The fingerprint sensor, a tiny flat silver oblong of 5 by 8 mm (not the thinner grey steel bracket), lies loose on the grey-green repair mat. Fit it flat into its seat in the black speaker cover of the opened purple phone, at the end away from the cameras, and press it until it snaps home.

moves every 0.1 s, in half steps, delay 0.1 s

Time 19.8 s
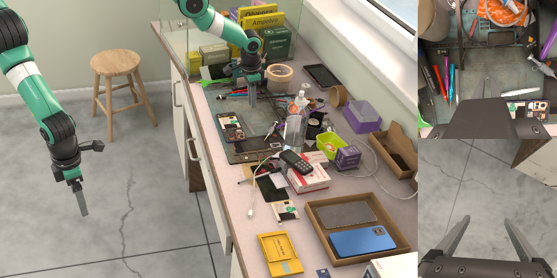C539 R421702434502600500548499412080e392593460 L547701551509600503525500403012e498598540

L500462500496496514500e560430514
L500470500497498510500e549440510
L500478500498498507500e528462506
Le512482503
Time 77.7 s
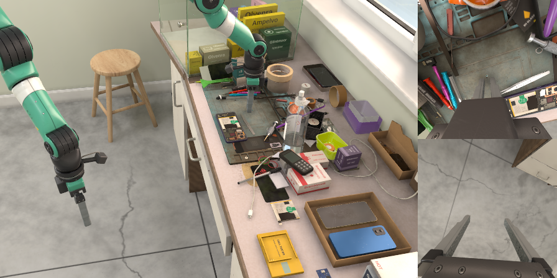C539 R421712434502600500548499412080e392603460 L544707551500600500497500400012e504600542

hold
hold
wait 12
R500498500 L500498500
R500494500 L500494500e499498498
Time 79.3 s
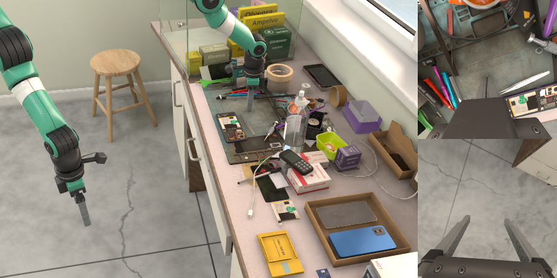C539 R421712434502600500548499412080e392603460 L544707551500600500497500400003e505600542

R500492500 L500492500e496496498
Le496498498
hold
hold
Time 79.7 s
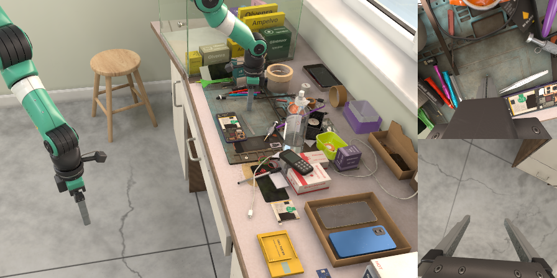C539 R421712434502600500548499412080e392602460 L544706551499600500497500400002e504600542

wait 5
L500500500500500500505
hold
hold
hold
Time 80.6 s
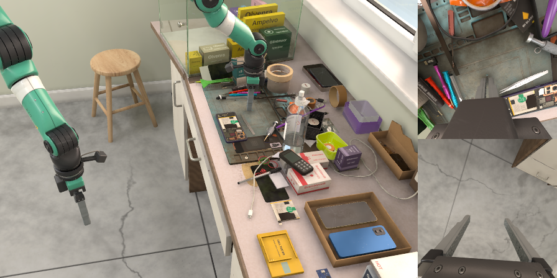C539 R421711434502600500548499412080e392602460 L544706551500600500497500400005e504600542

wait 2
L507494499500496500507
L513488500502490499500
L517484499502486499500
L517482499502486499500
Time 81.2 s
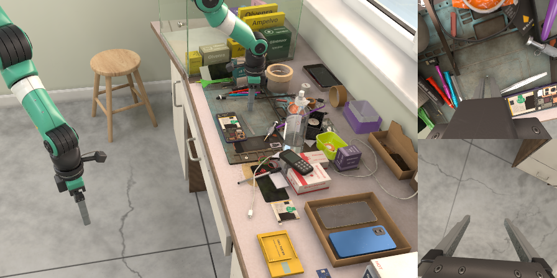C539 R421711434502600500548499412080e392602460 L545705551500600500501500400012e505599542

L512488499500490500500
L507494499500494500500
hold
hold
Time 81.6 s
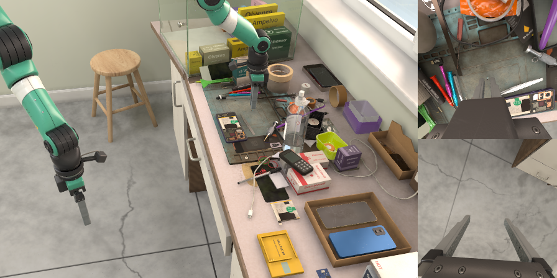C539 R421711434502600500548499412080e392602460 L547703551500600500506500400012e505598542

hold
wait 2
R500504500e502502499 L500504500e506498501
R500514500e502512499 L500512500e506506501
R500522500e502522499 L500522500e506518501
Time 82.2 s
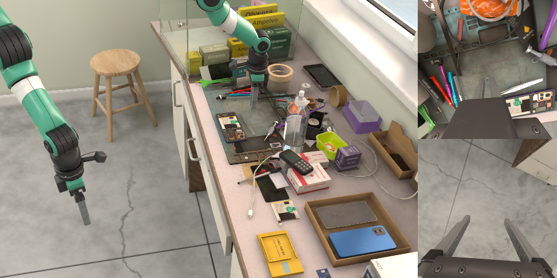C539 R421712434502600500548499412080e392602460 L547704551500600500506500400012e506599542

R500524500e500524500 L500524500e503522500
hold
hold
hold
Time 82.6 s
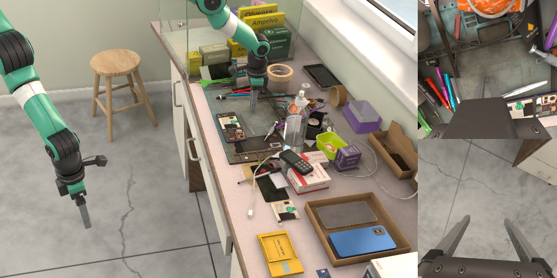C539 R421715434502600500548499412080e392605460 L547707551500600500506500400012e506601542

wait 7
R500502500
R500504500e500504500 L500502500e500504500
Re502502499 L500504500e500504500
hold
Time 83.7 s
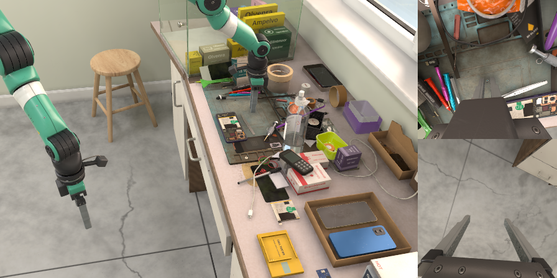C539 R421716434502600500548499412080e392606460 L547707551500600500506500400012e506602542

hold
hold
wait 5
L500502500500500500495
hold
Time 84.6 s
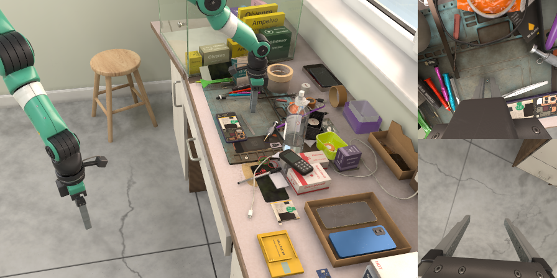C539 R421716434502600500548499412080e392606460 L547707551500600500506500400012e506602542

hold
hold
hold
hold
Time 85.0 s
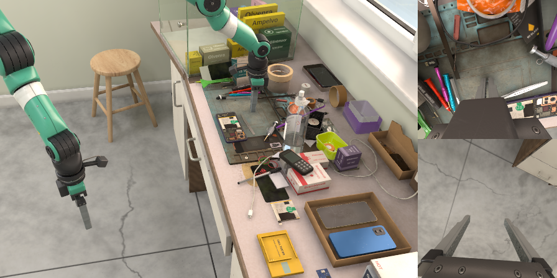C539 R421716434502600500548499412080e392606460 L547707551500600500506500400004e506602542

hold
hold
hold
hold
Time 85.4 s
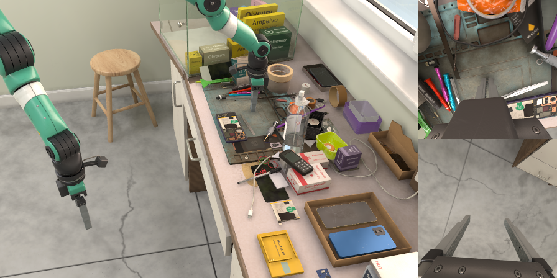C539 R421716434502600500548499412080e392606460 L547707551500600500506500400004e506602542

hold
hold
hold
hold
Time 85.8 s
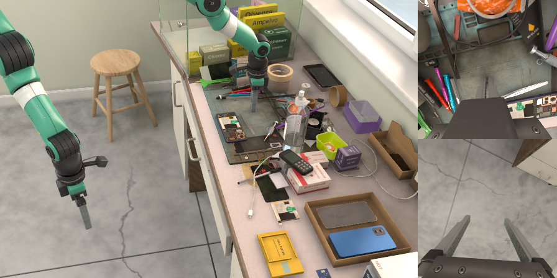C539 R421716434502600500548499412080e392606460 L547707551500600500506500400004e506602542

hold
hold
B500499500
B498494500
B496490500
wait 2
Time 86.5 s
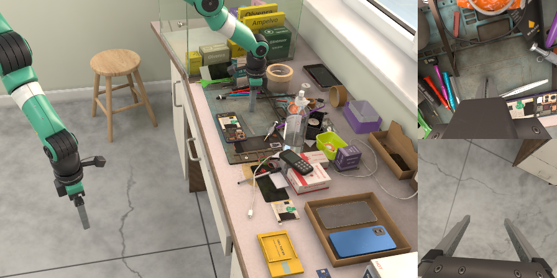C539 R418716434502600500548499412080e389606460 L544707551500600500506500400004e503602542

hold
hold
hold
L500500500
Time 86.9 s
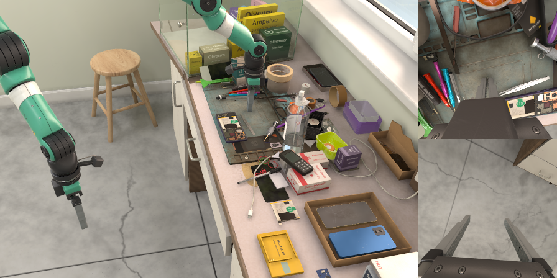C539 R418716434502600500548499412080e390606460 L544707551500600500506500400004e503602542

hold
hold
hold
hold
